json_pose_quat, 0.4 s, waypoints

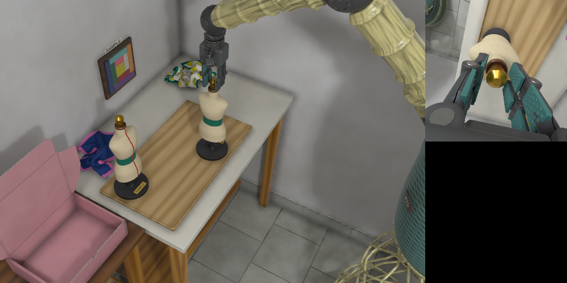R 719 -479 342, 0 0 -100, 90 -44 0, 35. Base. Camera 695 712 1276, 1 -70 -72, -100 -3 1
{"arm": {"position": [0.719, -0.479, 0.342], "rotation": [0.002, 0.849, 0.528, -0.001], "gripper": 0.035}, "base": [0.000, 0.000, 0.000]}

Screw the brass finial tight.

{"arm": {"position": [0.719, -0.479, 0.341], "rotation": [0.000, 0.555, 0.832, -0.001]}}
